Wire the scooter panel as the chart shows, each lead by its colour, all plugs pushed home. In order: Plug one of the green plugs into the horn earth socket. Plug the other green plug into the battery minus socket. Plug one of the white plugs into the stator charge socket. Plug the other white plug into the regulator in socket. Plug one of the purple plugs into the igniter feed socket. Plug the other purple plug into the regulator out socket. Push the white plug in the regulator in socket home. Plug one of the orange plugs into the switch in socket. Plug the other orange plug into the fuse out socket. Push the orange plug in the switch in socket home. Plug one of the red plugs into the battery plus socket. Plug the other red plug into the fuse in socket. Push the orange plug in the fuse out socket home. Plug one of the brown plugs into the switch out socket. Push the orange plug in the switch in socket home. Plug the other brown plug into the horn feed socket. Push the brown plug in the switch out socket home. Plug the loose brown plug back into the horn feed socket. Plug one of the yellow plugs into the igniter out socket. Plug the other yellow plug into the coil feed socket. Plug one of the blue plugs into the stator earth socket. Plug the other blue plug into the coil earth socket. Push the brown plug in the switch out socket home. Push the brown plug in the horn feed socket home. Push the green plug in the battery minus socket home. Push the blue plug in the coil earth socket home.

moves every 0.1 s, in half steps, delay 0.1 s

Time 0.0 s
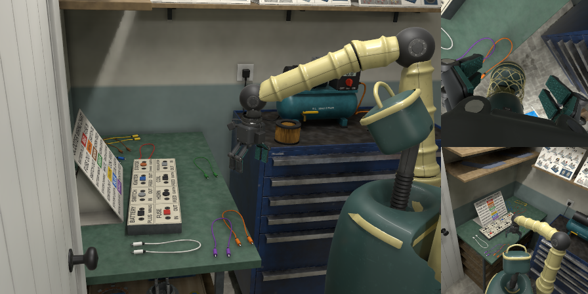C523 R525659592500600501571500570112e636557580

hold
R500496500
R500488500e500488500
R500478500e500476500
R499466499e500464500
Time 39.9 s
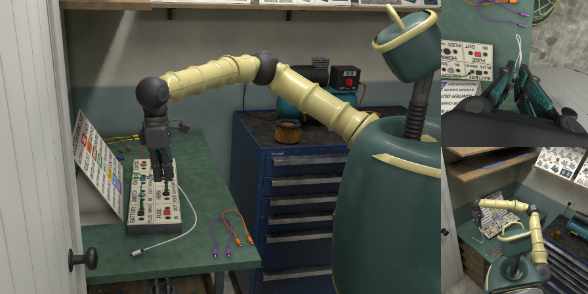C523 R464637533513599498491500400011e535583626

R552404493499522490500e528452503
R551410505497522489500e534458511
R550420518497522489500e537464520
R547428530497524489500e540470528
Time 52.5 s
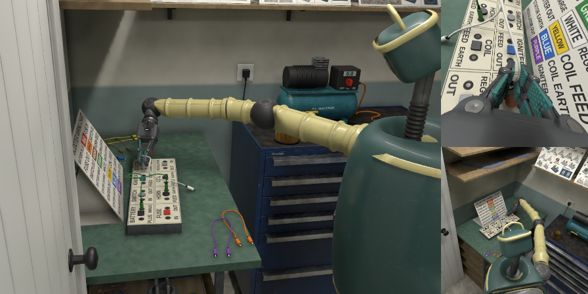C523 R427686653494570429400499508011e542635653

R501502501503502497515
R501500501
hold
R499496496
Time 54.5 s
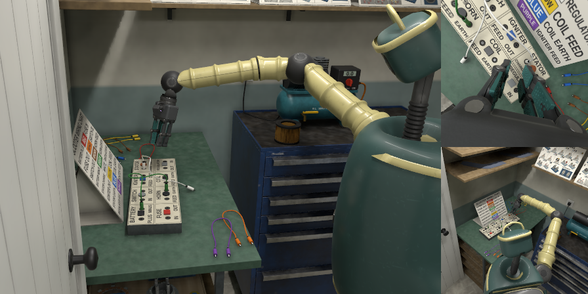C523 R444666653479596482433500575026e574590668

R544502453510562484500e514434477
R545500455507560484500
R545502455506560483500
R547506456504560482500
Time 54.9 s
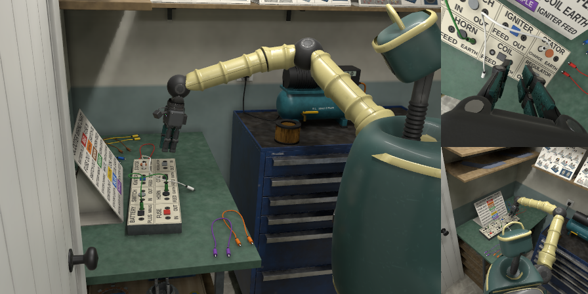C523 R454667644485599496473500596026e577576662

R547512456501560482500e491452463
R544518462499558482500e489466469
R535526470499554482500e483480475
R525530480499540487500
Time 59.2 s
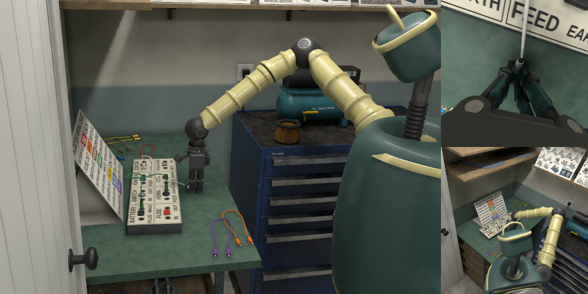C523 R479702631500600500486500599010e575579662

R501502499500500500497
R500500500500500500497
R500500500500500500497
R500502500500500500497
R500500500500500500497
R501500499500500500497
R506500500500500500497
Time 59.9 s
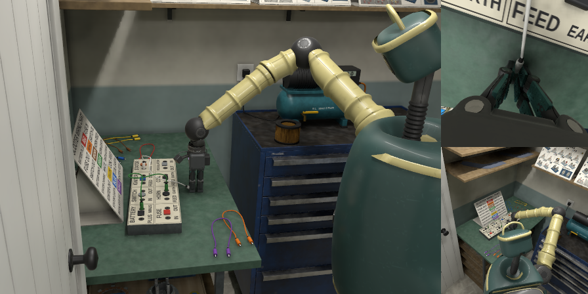C523 R479701631500600500486500599010e575578662

R513498501
R521498504
R527498507
R523500506e520500511
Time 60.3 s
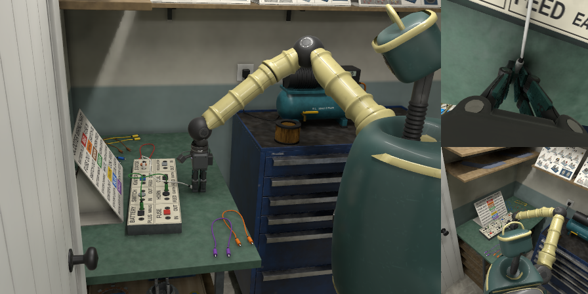C523 R484701632500600500486500599010e579577664

R514502503e511504508
hold
R500502500501500499515
R500502500
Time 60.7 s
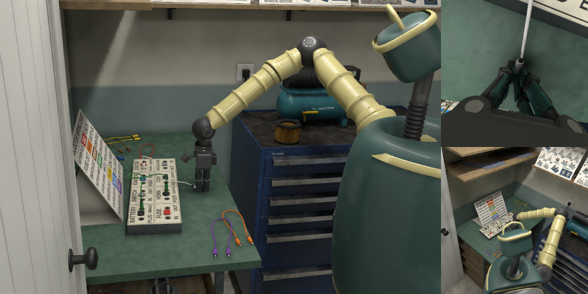C523 R485702632500600500486500599012e580578665

R500502500500500500500
hold
R501500501
R501488501
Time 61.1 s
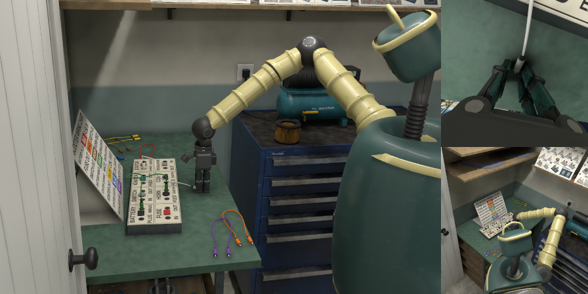C523 R485701632500600500486500599026e580577665

R497472500
R486456497
R475450494e499488493
R458458492
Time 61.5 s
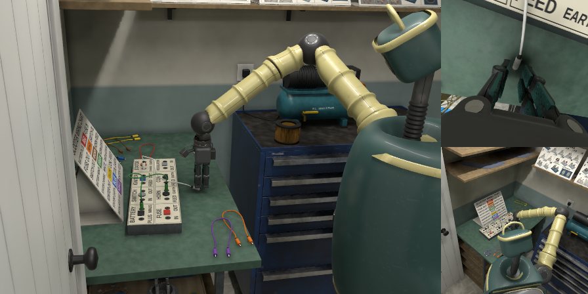C523 R483693632500600500486500599026e581574663

R450474493
R459488493
R475494494
R489496497
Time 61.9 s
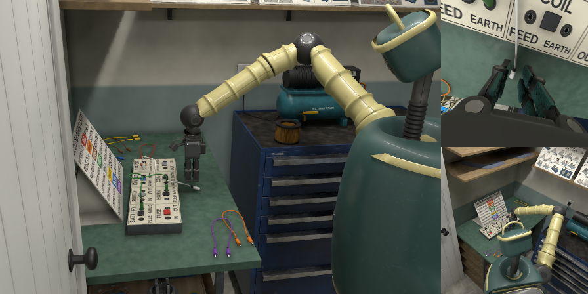C523 R474690631500600500486500599026e576574660

R494498500
hold
hold
hold
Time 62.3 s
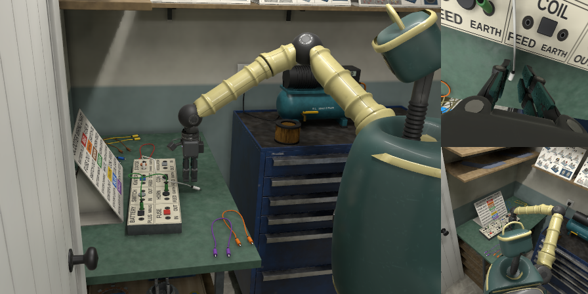C523 R474689631500600500486500599026e575575660

R500502500499500507500
R500506500499502516500
R501510501497502525500e541504527
R501510501496502533500
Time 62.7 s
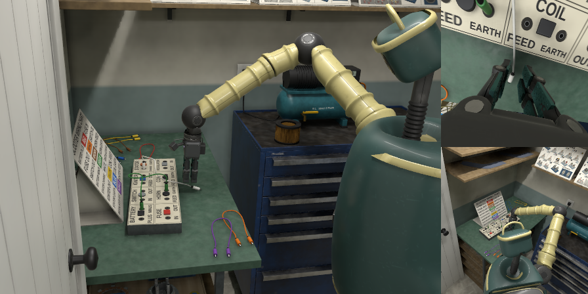C523 R473691631489599499487500599026e580575663

R504512501496502535500
R504514499494502534500
R503520497494502525500
R501528499499500516500
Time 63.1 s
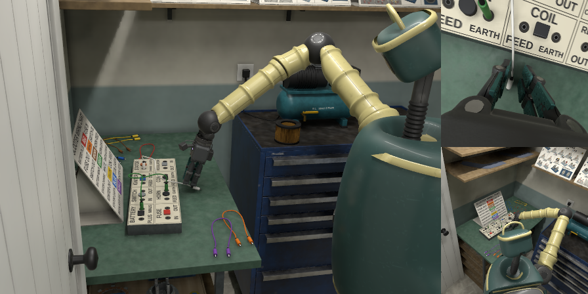C523 R474694631467594496488500599026e588575667

R500526500499500507500e500512506
R501518499e499512504
R503508500e500506503
R500502500e499502501
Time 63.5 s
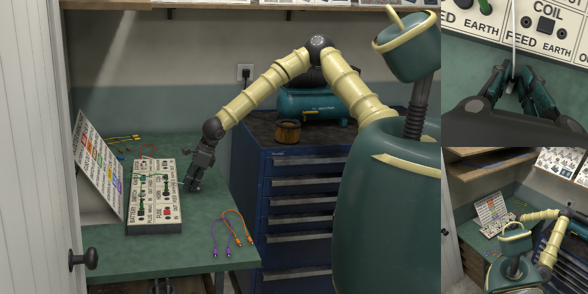C523 R474698631464593495488501599026e588577668

R499500499
hold
R501500499501500501482
hold
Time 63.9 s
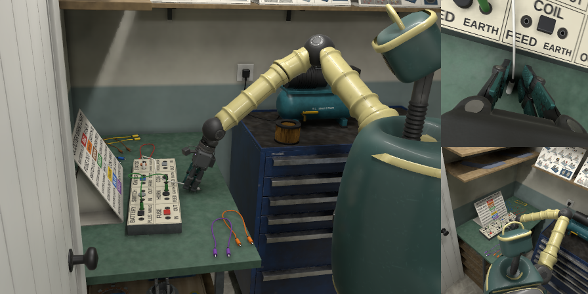C523 R474699631464593495488500599022e588577668

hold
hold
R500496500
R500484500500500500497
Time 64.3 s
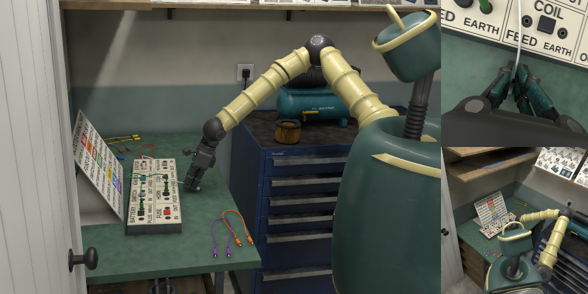C523 R474698631464593496488500599010e588576668

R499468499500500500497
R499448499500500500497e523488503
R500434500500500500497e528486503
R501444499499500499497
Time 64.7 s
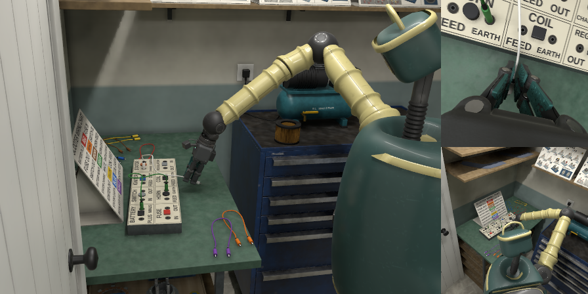C523 R474688631464593496488500599011e593573668

R501464499
R499484499
R499494499
hold
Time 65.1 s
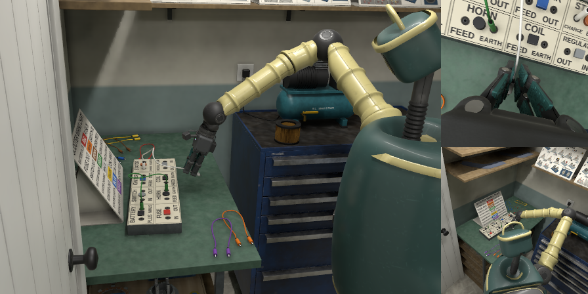C523 R474683631464593495488501599010e595572668

hold
R500486500501500501500
R499468501501500504500
R490444513500500508500e530494507
R476432527497500514500e537502514
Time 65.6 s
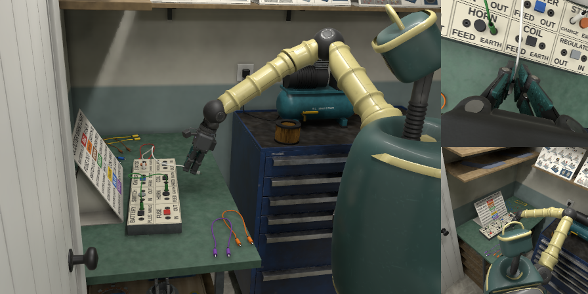C523 R474679632462592496488500599010e598570668

R456444550497500517500e526518520
R439468570497500520500e510532521
R431488578497500520500e497542523
R431496581499500521500e492546523
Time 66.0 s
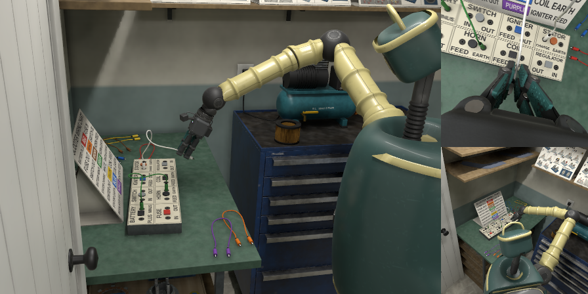C523 R464669643451587493488501599010e601576673

R432498579499502521500e487550521
R432502577499502521500e483552520
R431514578499500521500e480558520
R437528572499500521500e479564518
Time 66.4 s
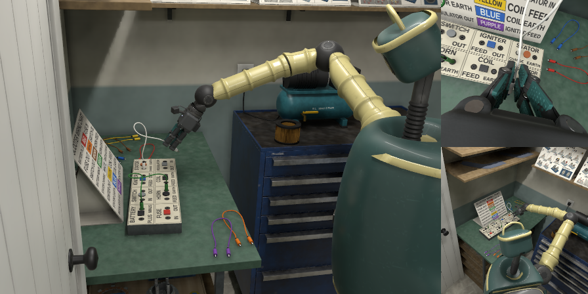C523 R449669660440579492488501599010e597588677

R452546557499502518500e479562516
R469554537499502516500
R483542517500500511500
R493526504
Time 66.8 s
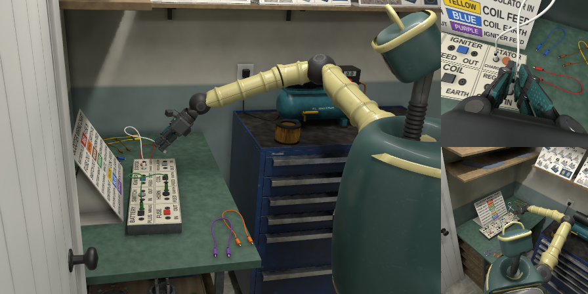C523 R440679671431572491488501599010e594599680

R497512500
R499508499
R500506500
R500504500
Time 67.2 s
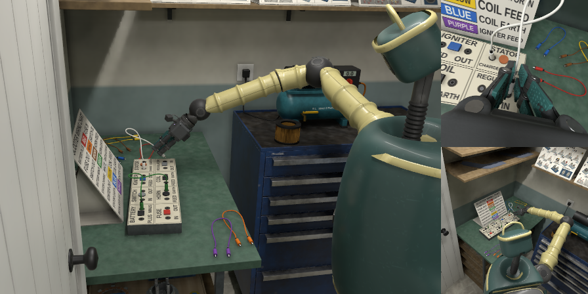C523 R439681672430571491488500599010e593600680

hold
hold
hold
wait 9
R497510500
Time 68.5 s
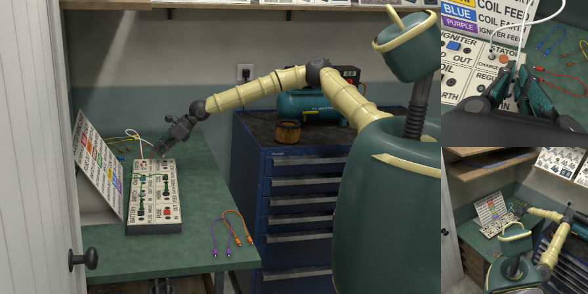C523 R439682672430571491488500599010e593600680

R496520501
R499520501
R501512499
R504506499
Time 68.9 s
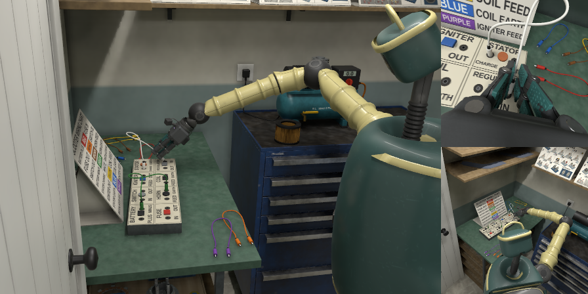C523 R439686672430571491488500599010e592602680

R504504499
R508502500
R513500501
R517498503
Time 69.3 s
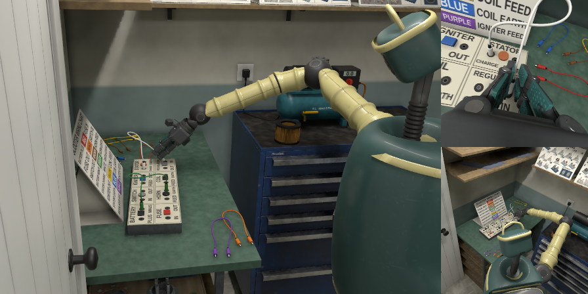C523 R440685672429570491488500599011e593602680

R518500501
R517502503
R514506503
R516506501
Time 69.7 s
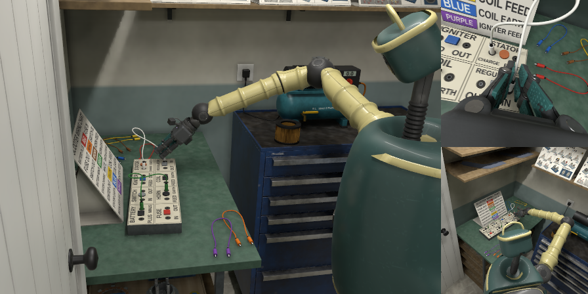C523 R442684672429570491488500599011e595601681

R516508501500500497490
R513512501
R508518503
R507524501
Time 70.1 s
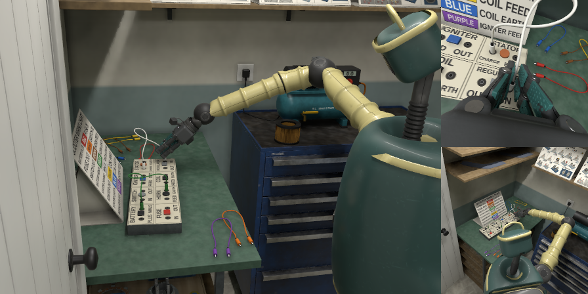C523 R443684672428569491487500599010e596601681

R507528501
hold
hold
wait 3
R501508501e497502500
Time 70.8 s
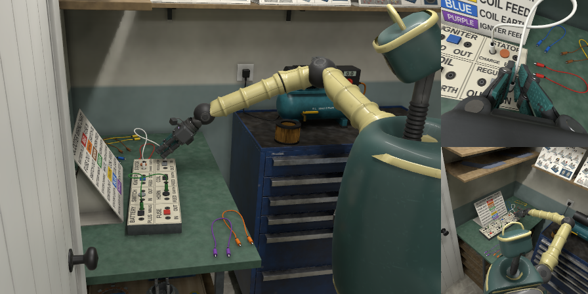C523 R443684672428569491488499599010e596601681

R497488500e497494497
R497468500e503488497
R500454497e508482497
R504460496e511486500
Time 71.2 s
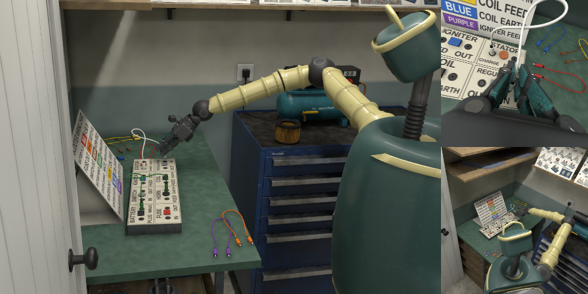C523 R443679673430570491488500599010e597599681

R504478496e510492501
R501506499e500500500
R496522499e492510500
R493522499
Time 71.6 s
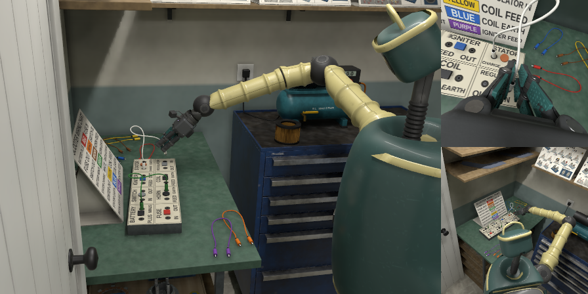C523 R443679672430571491488500599010e597599681

R497512500
R500504500
R500502500
hold
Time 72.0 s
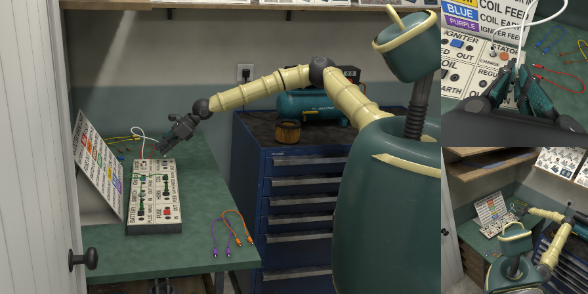C523 R442681673430570491488500599010e596600681

hold
R500498497
hold
hold
hold
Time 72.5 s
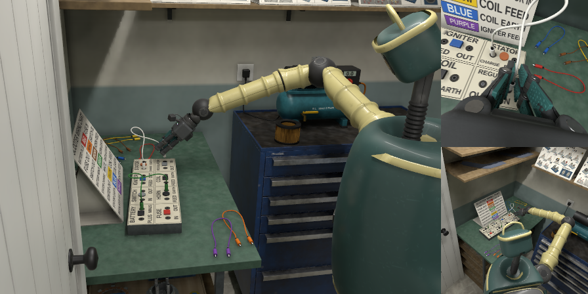C523 R442681672430570491488500599010e596600681

R499510499500500500504
R499520499
R499520499
R501514499
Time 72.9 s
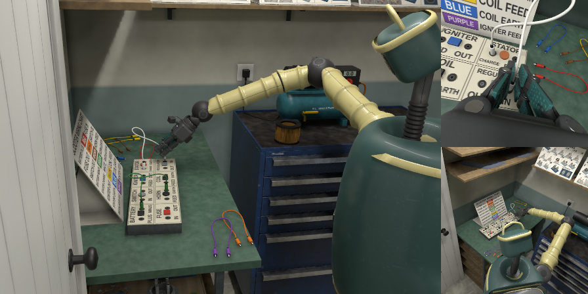C523 R442684672430570491488500599010e595601681

R503510500
R504508499
R507508499
R510510499
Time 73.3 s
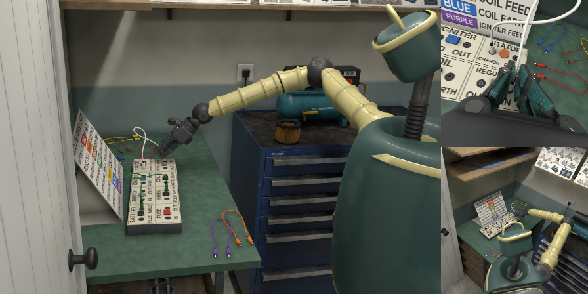C523 R442685672429570491488500599010e595601681

R511510500
R511510500500500494490
R510514501
R508518500
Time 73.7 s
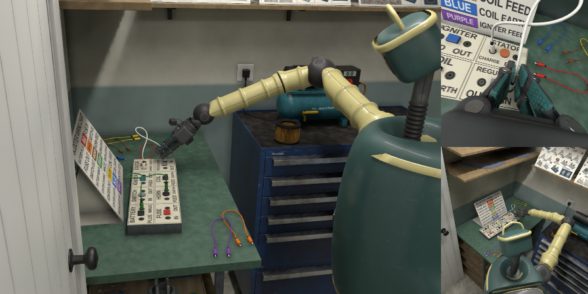C523 R442685672429569491488500599010e595601681

R507520499
R507524499
hold
hold
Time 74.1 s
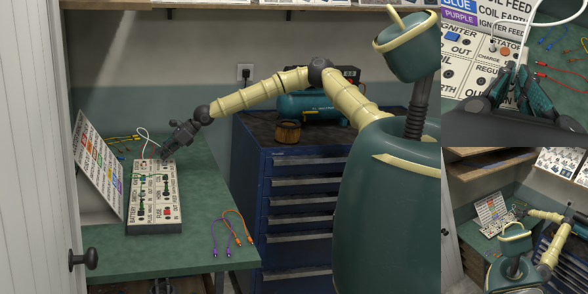C523 R443686672428569492488499599010e595601681

hold
R506516500
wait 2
R503510500
R503502500499500496515
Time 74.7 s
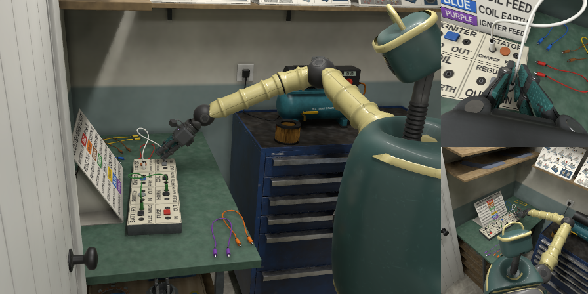C523 R443686672429570491488500599010e595601681

hold
R503502500
R499498499
R500496497
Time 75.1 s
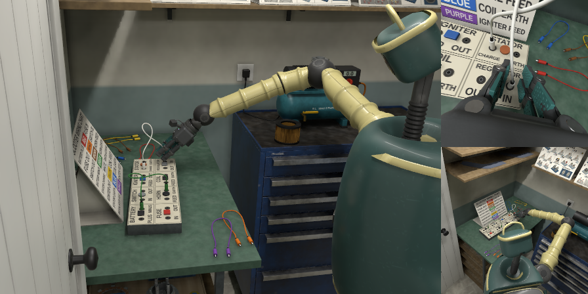C523 R443686673430571491488500599025e595601681

R510486499501500496500e510492501
R525472503503500492500e521482501
R538456504503500480500e523468497
R545448503503500472500e517458491
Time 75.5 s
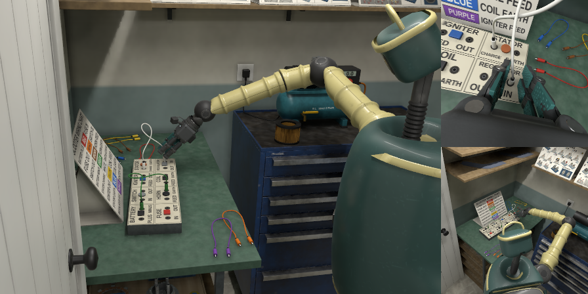C523 R448681673435576492488500599025e599598681

R551442503504500465500e511450486
R555442501506502463500e508448483
R556446477501510473500
R555458450500518483500
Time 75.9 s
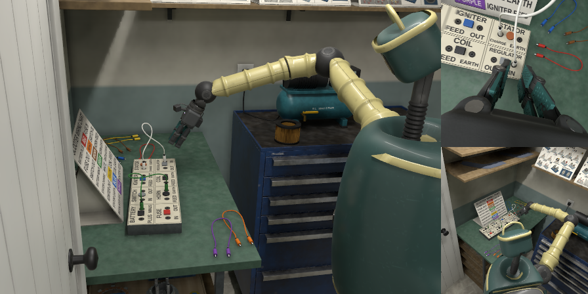C523 R459670672453588495491500600025e602586678

R548476423501526487500
R539488407500530489500e491422458
R534498398500532489500e480426452
R532500399500532489500e472430446
